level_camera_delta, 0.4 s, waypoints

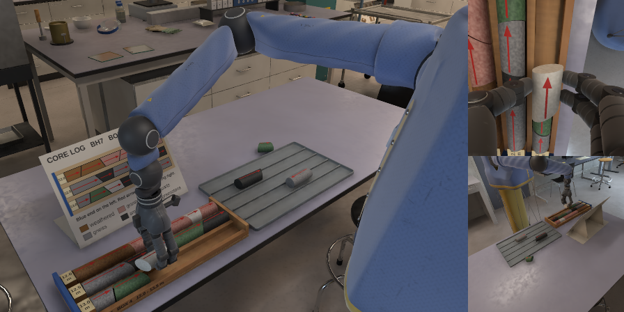R -205 768 784, 0 100 1, 65 1 -76, 35, tips 0 -29 176, 15 29 178, -15 30 178. Base. Camera 857, 0 51 86, 100 0 0

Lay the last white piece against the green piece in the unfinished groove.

R500510501500501502485t500528488i500476492m500477492 B500500500
